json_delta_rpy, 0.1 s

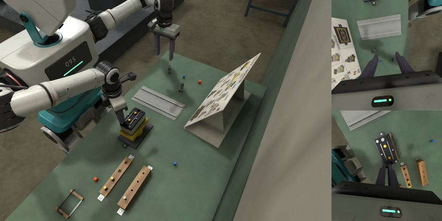R 365 -17 165, 0 0 -100, 87 -49 0, 9. L 345 371 228, 0 0 -100, -100 -1 0, 65. Base. Camera 781 -351 882, -31 52 -80, 86 52 1

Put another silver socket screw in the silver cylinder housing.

{"right": {"position": {"x": -0.1, "y": -0.1, "z": -2.4}, "grip": 0.00}}
